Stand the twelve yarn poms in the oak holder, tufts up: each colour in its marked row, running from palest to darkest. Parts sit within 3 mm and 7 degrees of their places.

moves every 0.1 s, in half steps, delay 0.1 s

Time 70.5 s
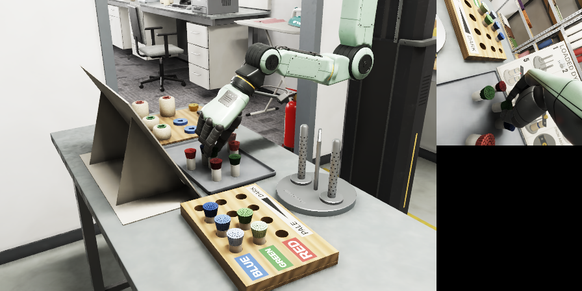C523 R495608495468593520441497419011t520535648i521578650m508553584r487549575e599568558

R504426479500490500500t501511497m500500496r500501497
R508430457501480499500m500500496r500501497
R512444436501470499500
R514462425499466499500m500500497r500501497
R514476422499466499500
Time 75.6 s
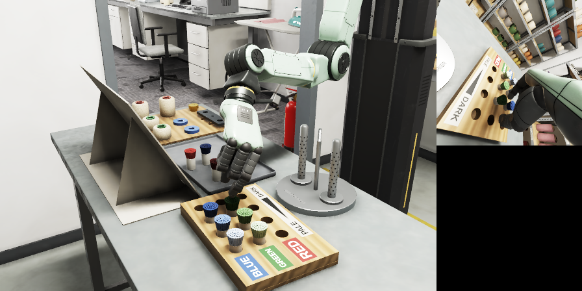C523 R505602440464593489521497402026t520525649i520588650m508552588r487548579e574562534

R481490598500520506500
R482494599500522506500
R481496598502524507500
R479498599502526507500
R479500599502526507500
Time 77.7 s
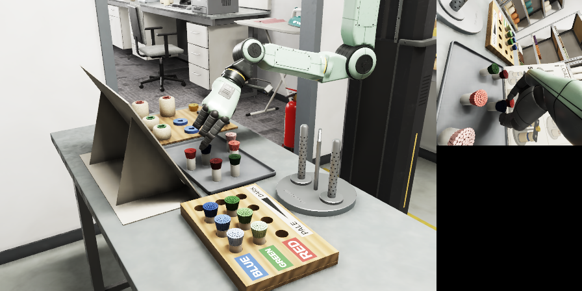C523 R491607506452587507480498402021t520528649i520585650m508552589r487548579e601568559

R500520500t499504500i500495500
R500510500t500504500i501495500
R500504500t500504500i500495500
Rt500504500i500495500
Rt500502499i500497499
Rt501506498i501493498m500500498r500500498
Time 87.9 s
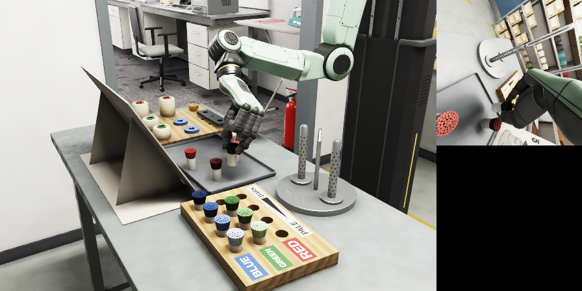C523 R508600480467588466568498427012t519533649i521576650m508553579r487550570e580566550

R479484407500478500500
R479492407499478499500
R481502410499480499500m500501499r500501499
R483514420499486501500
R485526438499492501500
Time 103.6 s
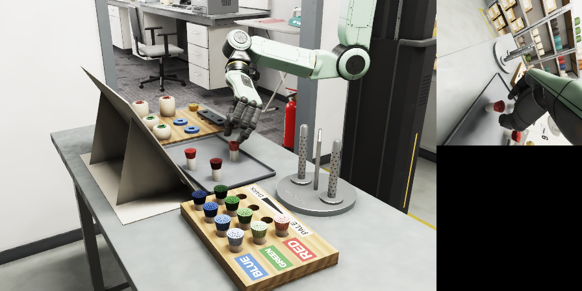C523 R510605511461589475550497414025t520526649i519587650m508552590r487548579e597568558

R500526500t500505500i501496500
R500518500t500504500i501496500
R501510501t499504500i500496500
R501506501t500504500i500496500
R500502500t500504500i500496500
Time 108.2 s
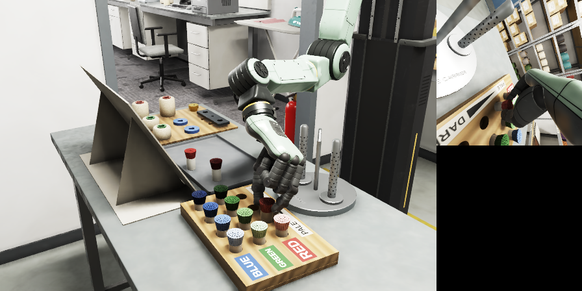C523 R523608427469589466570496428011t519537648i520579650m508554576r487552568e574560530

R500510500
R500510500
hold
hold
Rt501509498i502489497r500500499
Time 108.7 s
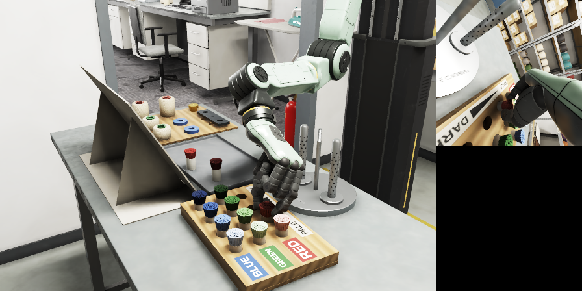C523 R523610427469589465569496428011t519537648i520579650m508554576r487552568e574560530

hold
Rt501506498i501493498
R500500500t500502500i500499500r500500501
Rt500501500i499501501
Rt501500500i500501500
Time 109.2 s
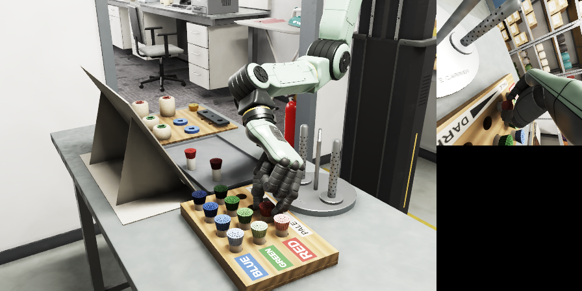C523 R523610427469589465570496428012t519536648i520579650m508554576r487552567e574560530

Rt500499500i500501500
hold
R500498500t500496500i499504500
R500492500t500492500i499507500m500499505r500498504
R500486500t501492500m500499507r500497507
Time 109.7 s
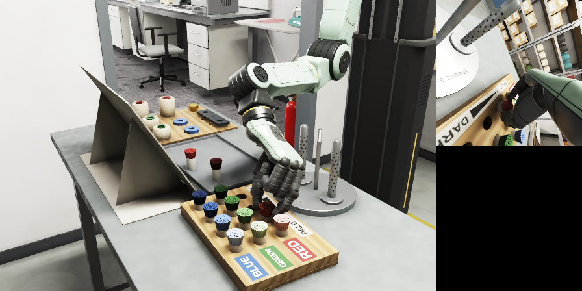C523 R523610427469589466570496428017t519532649i520584650m508554576r487551568e574560530

R499478501t501494500i500502500m500500507r500497508
R494472509m500500507r500499506
R485474527m500500506r500500504
R473480546500502500500m500499504
R462484566500504500500m500500502r500500502
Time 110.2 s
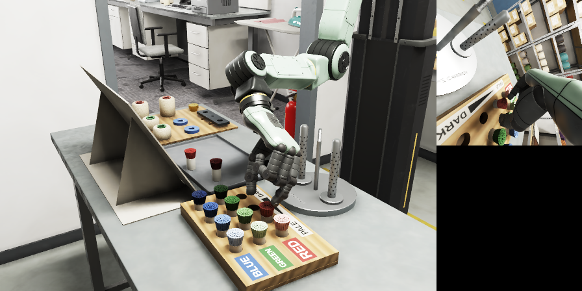C523 R521603431469589465569496428026t520525649i520588650m508552587r487548578e573560531

R455486579500508500500m500500502r500500501
R451488586500510500500
R451492586501512501500
R449494584501514501500
R451496586501514501500
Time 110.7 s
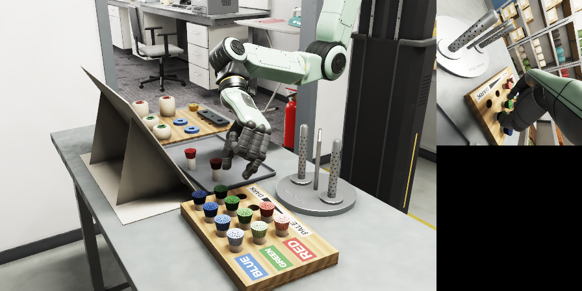C523 R509600451466588467564496423026t520525649i520588650m508552590r487548580e574563540

R449498587501514501500
R449500587501514501500
R449502587501514501500
R449504587501512501500
R448506586501512501500
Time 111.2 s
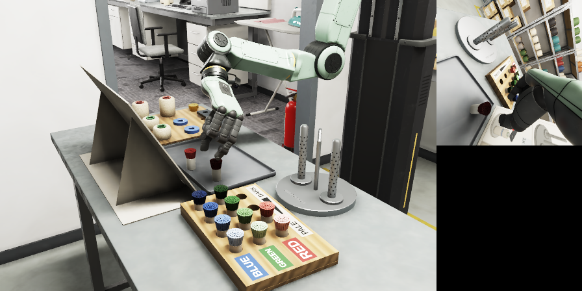C523 R494599477461588472553496415026t520525649i520588650m508552590r487548580e575564548

R451508583501510501500
R455514576
R463518561
R477520541
R486516523
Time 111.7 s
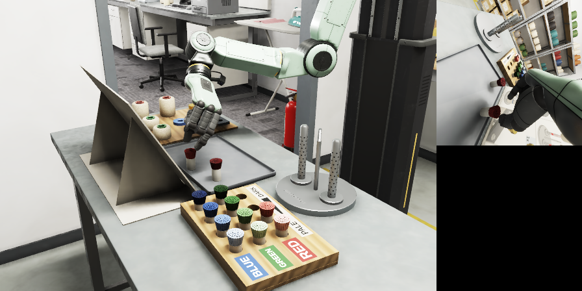C523 R482603497459588474548496413026t520525649i520588650m508552590r487548580e570563553

R494508509
R499502501501502501500
hold
hold
hold
R500510500t500502500i500496500
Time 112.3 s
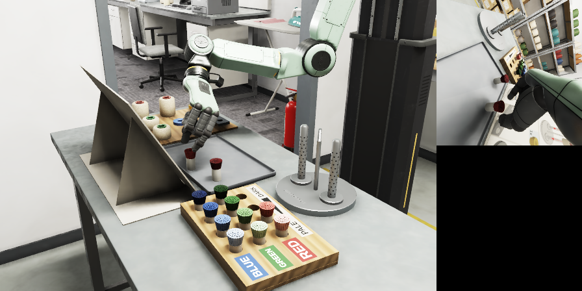C523 R481605499459588475548497412026t520525649i520588650m508552590r487548580e570563553

R500520500t500505500i501494500
R500524500i501494500
R500524500t500504500i501494500
R500518500t500504500i500494500
R500510500t500504500i500494500
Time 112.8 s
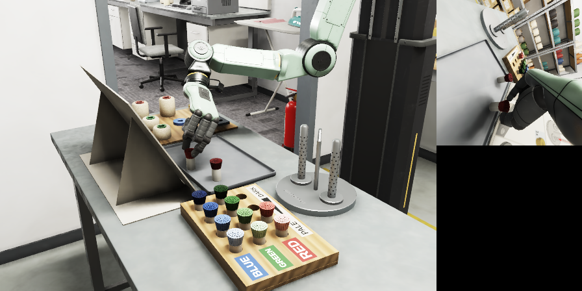C523 R481609499459588475548497412018t520529649i521582650m508552590r487548580e570563553

R500504500t499504500i500494500
Rt500502499i500496499
R500502500t501506499i501493498m500500498r500500498
Rt502511497i502490496m500499496r500500496
R500498500t502512497i502490497
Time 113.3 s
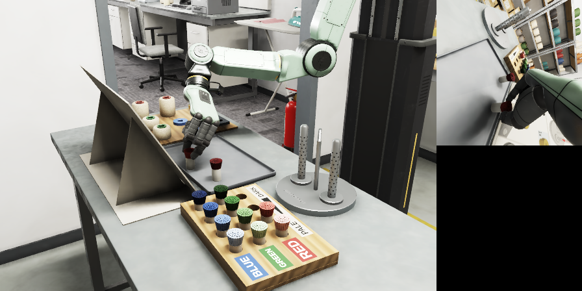C523 R481611499459588475548497412013t519532649i521576650m508552589r487548579e570563553

R500492500t502513497i502489497m500500496r500500496
R501478499m500500496r500500497
R501462496m500500496r500500497
R510446481m500500496r500501497
R522438463500498500500
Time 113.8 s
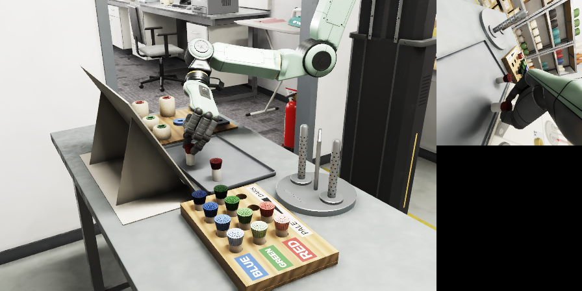C523 R481606499459588475548497412012t519533648i521575650m508552583r487548573e570563553

R536448440500496500500i501489497m500500496r500501497
R545460424500494500500
R551474416500492500500m500501497r500501498
R554482413500492500500
R555490411499492499500m500502499r500502498
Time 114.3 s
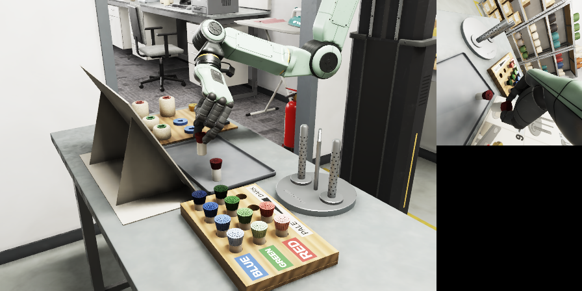C523 R491594482459588474551498414012t519533648i521575650m508552577r487550569e573564549

R552496411499492499500
R552502411499492499500
R552506411497492500500
R554514413497492500500
R552520414
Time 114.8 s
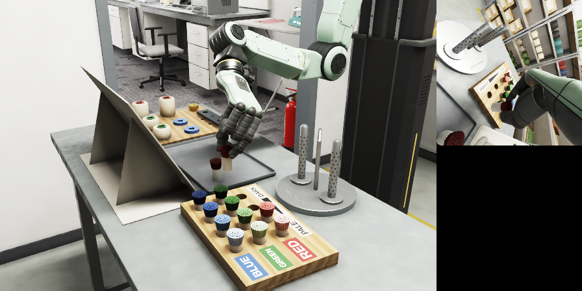C523 R506593457462588471557498418013t519533648i521575650m508554576r487552567e576564543

R547526423499496499500
R538532437
R523534461
R510530484
R501518499
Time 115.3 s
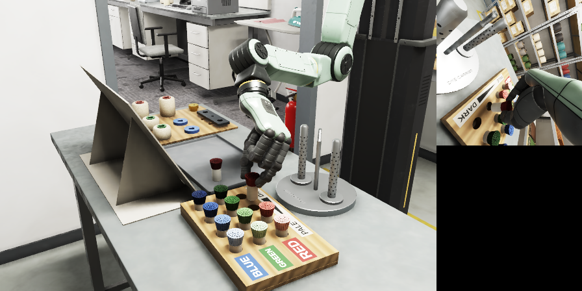C523 R518600439463588470559498420013t519533648i521575650m508554576r487552567e578563537

R499506501
R499500501499500501500
hold
hold
hold
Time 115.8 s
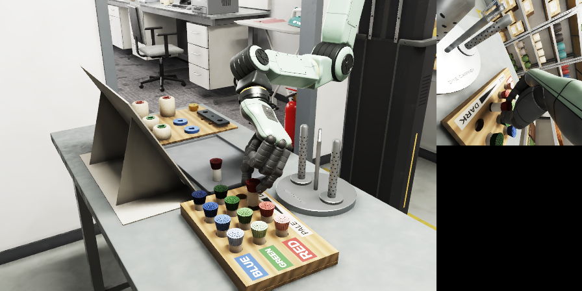C523 R518603438463588470559497420013t519533648i521575650m508554576r487552567e578563538

R499502499
R500508497
R501510496
R501510499t503512497
R500510500
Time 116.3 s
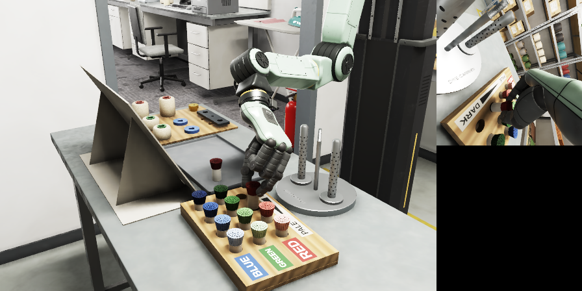C523 R518604438463588470559497420013t519533648i521575650m508554576r487552567e578563537

R500510500
R500510500
R500512500
R500512500
R500510500
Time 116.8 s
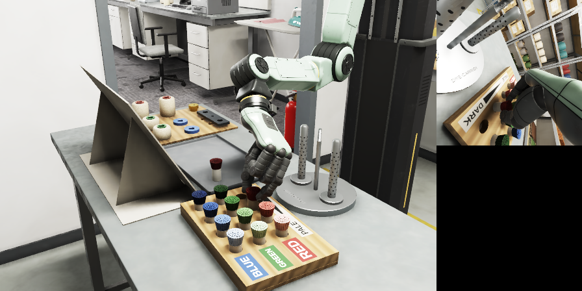C523 R518608438463588470559497420013t521533648i521576650m508554576r487552567e578563537

R500510500
R500510500
R500508500
hold
hold
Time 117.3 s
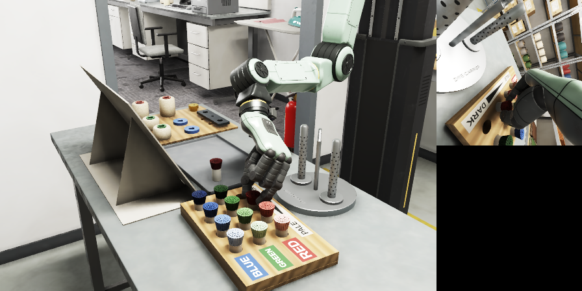C523 R518610438463588469559497420012t520533648i521576650m508554576r487552567e578563538

Rt501506499i501494499
R500500500t501500500i500499500
Rt500499500i500501500
hold
Rt500499500i500501500
hold
R500496500t500495500i499505500m500500501r500500501
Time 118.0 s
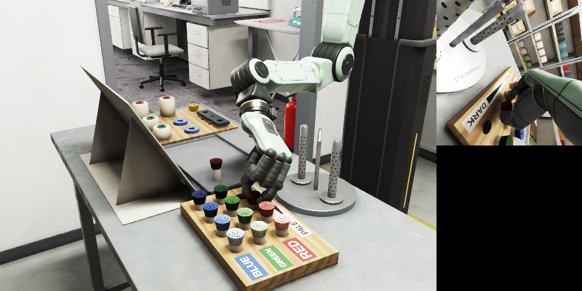C523 R518610438463588470559497420015t520531648i521578650m508554576r487552567e578563538

R500488500t500492500i499510499m500501504r500498505
R499478501m500498508r500499506
R497470506t499497500i499505500m500500507r500499506
R489470523t499500500m499500507r500499506
R481474543500504500500m499499506r500498505
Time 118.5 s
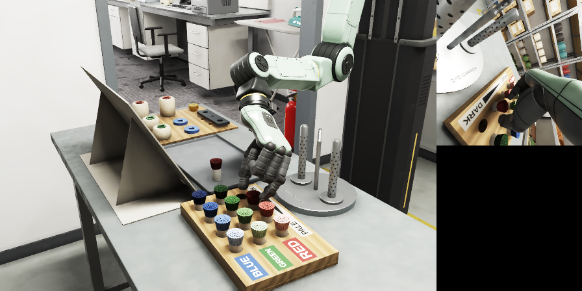C523 R518606438463588469559497420027t520524648i520587649m508553582r487550572e578563538

R471478564501512499500m500500502r500499504
R466484578501516499500i500499500m500500502
R462488586500520500500
R461494590501522499500
R461500590503522500500m500500501
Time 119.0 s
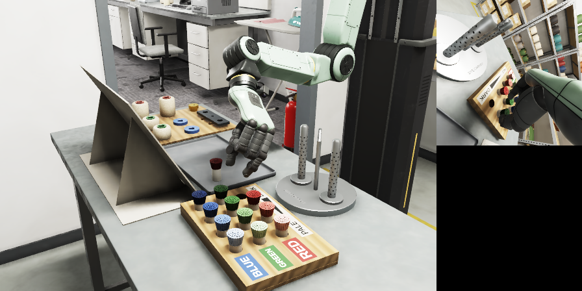C523 R510600457460588474550497413027t519524648i519588650m508553589r487549579e581565545

R461506590503520500500
R465512580501516499500
R469516567500510500500
R478522546
R489524526
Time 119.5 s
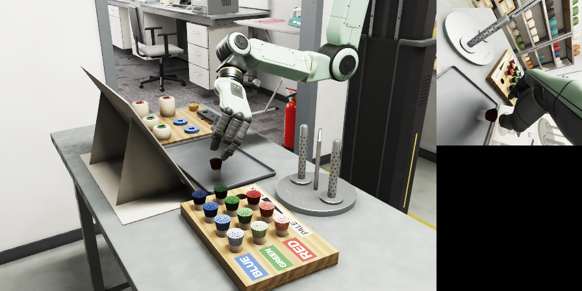C523 R500601478457588480536496407027t519524648i519588650m508552589r487549579e586567552

R496516510
hold
hold
hold
hold
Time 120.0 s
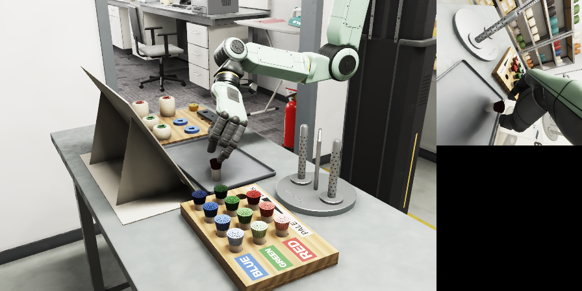C523 R498605483457588481536497407027t519524648i519588650m508552589r487549579e586567553

R499508499t500503500i500496500
R499518499t500505500i500494500
R500524500
R501526501t500504500i501494500
R499518501t500503500i501494500
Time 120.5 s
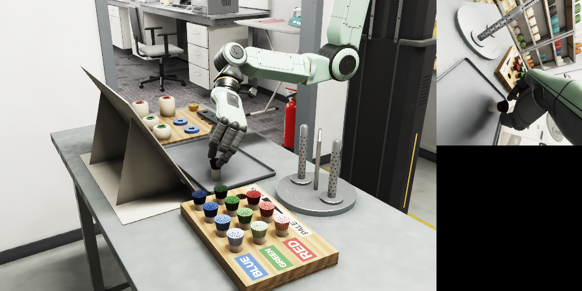C523 R498609483457588481536497407020t519529648i520583650m508552589r487549579e586567553

R500512500t500503500i501494500
Rt500504500i500494500
Rt500504500i500494500
Rt500501500i500497499
Rt500505499i501494498m500500498r500500499
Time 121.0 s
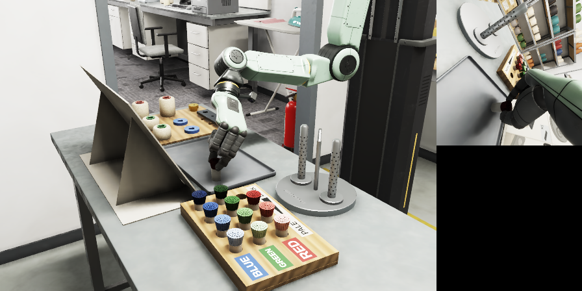C523 R498611483457588481536497407013t519532649i521576651m508553590r487549579e587567553

R500498500t501510498i502490497m500499496r500500496
R500492500t501512497i502489497
R500478500t501513497i502488497m500500496r500500497
R501464496m500500496r500500497
R509454476m500500496r500500497
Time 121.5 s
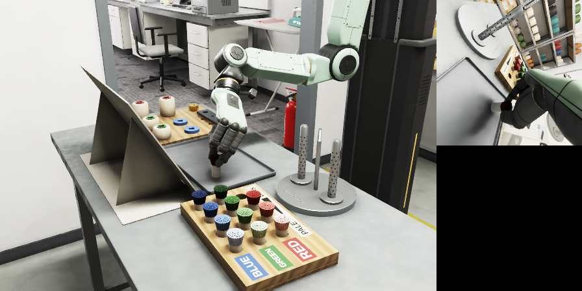C523 R498608482457588481536497407012t519533649i521575650m508552584r487549575e586567553

R519448454503502500500m500500496r500501497
R528454433m500500496r500501497
R535466417
R538480409m500501497r500501497
R538492412497500500500
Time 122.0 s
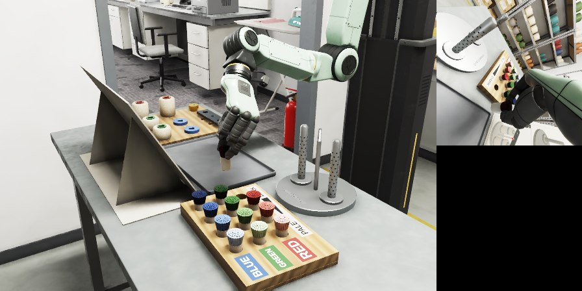C523 R505596466456588483534499406012t519533649i521575650m508552579r487550570e585566549

R533512423
R527526440m500501498r500501499
R516532466
R507530487
R501518499
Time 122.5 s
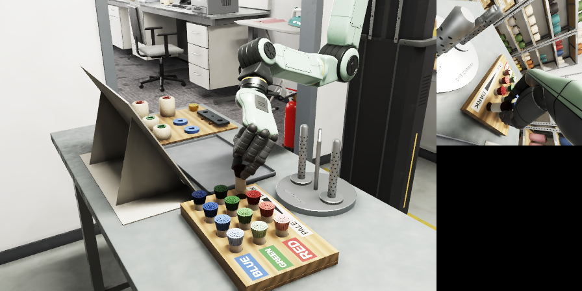C523 R512601450456588482534498406013t519533649i521575650m508554575r487552568e584566544

hold
hold
hold
hold
R499504499
R499508499
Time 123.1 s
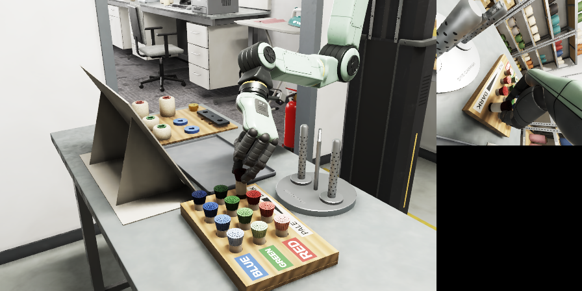C523 R512602450456588482534497406013t519533649i521575650m508554575r487552568e584566545

R500510497
R501510499
R500510500
R500510500
R500510500
